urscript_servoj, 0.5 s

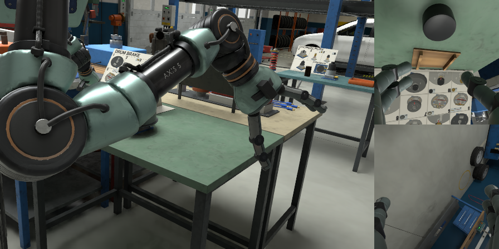R joints -16 31 138 7 -79 22, 460 -329 291, 69 -16 -71, 72 7 69, 126, tips 0 -75 145, 12 74 146, -12 74 147. L joints -54 76 82 1 -27 17, 283 749 111, 37 55 -75, -71 68 15, 69, tips 0 43 146, 12 -42 147, -12 -42 147. Torso joints 886. Base. Camera 26 -798 490, 40 86 -31, 91 -40 8
servoj([-0.2772, 0.5453, 2.4141, 0.1208, -1.3769, 0.3769]) # right
rq_move(0) # right
set_thumb([0.000, -0.075, 0.145]) # right
set_index([0.012, 0.074, 0.146]) # right
set_middle([-0.012, 0.074, 0.147]) # right
servoj([-0.9371, 1.3293, 1.4333, 0.0126, -0.4671, 0.3038]) # left
rq_move(116) # left
set_thumb([0.000, 0.043, 0.146]) # left
set_index([0.012, -0.042, 0.147]) # left
set_middle([-0.012, -0.042, 0.147]) # left
set_torso([0.886])
set_base([0.000, 0.000, 0.0000])

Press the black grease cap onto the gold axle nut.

servoj([-0.2768, 0.5453, 2.4131, 0.1210, -1.3766, 0.3766]) # right
set_index([0.012, 0.075, 0.146]) # right
servoj([-0.7219, 1.1193, 1.2307, 0.5096, -0.2995, -0.3108]) # left
set_thumb([0.000, 0.044, 0.145]) # left
set_index([0.012, -0.042, 0.146]) # left
set_base([0.000, 0.000, -0.0006])
